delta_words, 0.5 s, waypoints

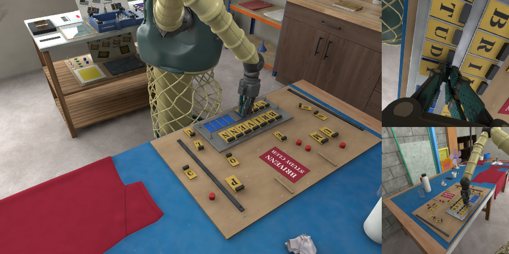R 244 787 1071, -5 99 -10, 54 -6 -84, 11. Base. Camera 845, 0 64 77, 100 0 0

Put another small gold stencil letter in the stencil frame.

R down 9 away 3 tipaway 0 close 11 B500500500
